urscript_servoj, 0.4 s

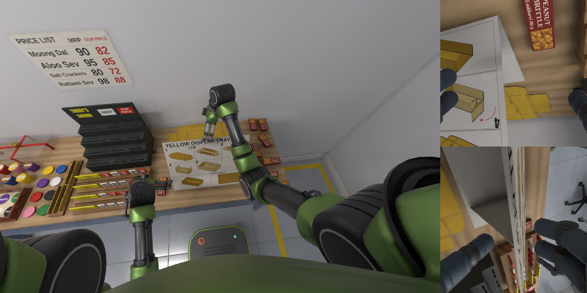R joints -17 27 97 10 -102 -149, 552 4 278, -37 35 -86, -92 0 39, 37, tips 0 -27 145, 12 27 146, -12 27 146. L joints 3 -28 134 -26 -66 -103, 401 252 164, 44 -20 -88, 39 92 -2, 104, tips 0 61 145, 12 -60 147, -12 -60 147. Torso joints 732. Base. Camera 101 -8 903, 52 -6 -85, -12 -99 0
servoj([-0.2932, 0.4731, 1.6970, 0.1703, -1.7777, -2.5933]) # right
rq_move(179) # right
set_thumb([0.000, -0.027, 0.145]) # right
set_index([0.012, 0.027, 0.146]) # right
set_middle([-0.012, 0.027, 0.146]) # right
servoj([0.0567, -0.4969, 2.3383, -0.4552, -1.1559, -1.7959]) # left
rq_move(45) # left
set_thumb([0.000, 0.061, 0.145]) # left
set_index([0.012, -0.060, 0.147]) # left
set_middle([-0.012, -0.060, 0.147]) # left
set_torso([0.732])
set_base([0.000, 0.000, 0.0000])

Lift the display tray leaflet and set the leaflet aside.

servoj([-0.3032, 0.3899, 1.7223, 0.1647, -1.7202, -2.5940]) # right
rq_move(208) # right
set_thumb([0.000, -0.019, 0.145]) # right
set_index([0.012, 0.021, 0.146]) # right
set_middle([-0.012, 0.020, 0.146]) # right
set_thumb([0.000, 0.061, 0.146]) # left
set_index([0.012, -0.060, 0.146]) # left
set_middle([-0.012, -0.060, 0.146]) # left
